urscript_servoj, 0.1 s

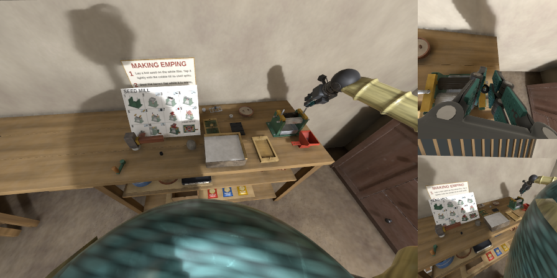R joints 95 65 85 99 70 61 41, 873 -451 208, 58 -2 -81, -2 -100 1, 16. Torso joints 631. Camera 127 10 675, 63 10 -77, 15 -99 0
servoj([1.6649, 1.1419, 1.4835, 1.7275, 1.2151, 1.0724, 0.7090])
rq_move(219)
set_torso([0.631])

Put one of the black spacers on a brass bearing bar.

servoj([1.6628, 1.1440, 1.4817, 1.7285, 1.2134, 1.0689, 0.7093])
rq_move(254)
